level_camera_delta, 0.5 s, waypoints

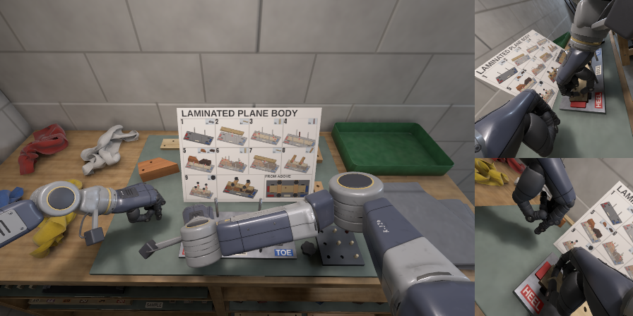R -117 598 285, -3 100 4, -27 -5 96, 0, tips 19 35 106, 20 53 108, 7 45 62, -10 43 56, -22 42 51. L -217 550 309, 16 99 6, -78 16 -60, 0, tips 21 -44 80, 17 -47 124, 6 -43 74, -10 -41 66, -22 -39 60. Base. Head 0 46. Camera 645, 0 72 69, 100 0 0

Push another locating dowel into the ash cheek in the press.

R500490500500500501500t502511495i501489493m500500500r500499500l500500500 L500500500501499500500t501499501i500499500m500500501r500500500l500500500 B500500500 E499501
